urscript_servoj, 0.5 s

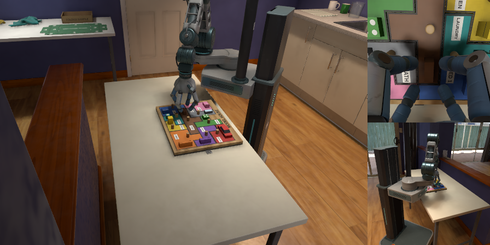R joints -37 -64 21 131 0 27 99, 137 390 62, 1 1 -100, 100 4 1, 52, tips 0 -36 157, 35 0 157, 0 35 157, -35 0 157. Torso joints 577. Base. Camera -414 1393 729, 40 -73 -56, -87 -50 3
servoj([-0.6488, -1.1173, 0.3717, 2.2863, 0.0076, 0.4788, 1.7211])
rq_move(173)
set_thumb([0.000, -0.036, 0.157])
set_index([0.035, 0.000, 0.157])
set_middle([0.000, 0.035, 0.157])
set_ring([-0.035, 0.000, 0.157])
set_torso([0.577])
set_base([0.000, 0.000, 0.0000])

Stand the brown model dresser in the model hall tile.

servoj([-0.6534, -1.1117, 0.0775, 2.2211, 0.0099, 0.8398, 1.7163])
rq_move(136)
set_thumb([0.000, -0.047, 0.157])
set_index([0.047, 0.000, 0.157])
set_middle([0.000, 0.047, 0.157])
set_ring([-0.047, 0.000, 0.157])
set_base([0.000, 0.000, -0.0005])
